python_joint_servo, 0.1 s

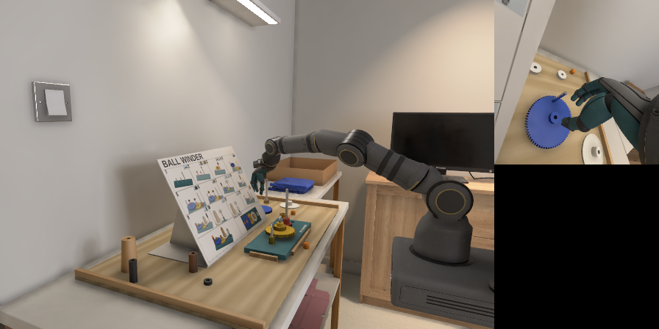R joints -3 58 -41 50 23 46 18, 671 -191 92, 0 0 -100, 77 -64 0, 34, tips 13 16 104, 20 63 105, 5 63 105. Torso joints 440. Base. Camera 199 972 391, 41 -90 -15, -91 -41 1
arm.servo_j([-0.059, 1.013, -0.714, 0.869, 0.407, 0.797, 0.316])
arm.gripper.move(0.034)
arm.move_thumb(0.013, 0.016, 0.104)
arm.move_index(0.020, 0.063, 0.105)
arm.move_middle(0.005, 0.063, 0.105)
torso.move(0.440)
base.move(0.000, 0.000, 0.000)

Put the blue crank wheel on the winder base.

arm.servo_j([-0.061, 1.011, -0.714, 0.874, 0.406, 0.792, 0.314])
arm.gripper.move(0.037)
arm.move_thumb(0.013, 0.014, 0.104)
arm.move_middle(0.005, 0.065, 0.105)
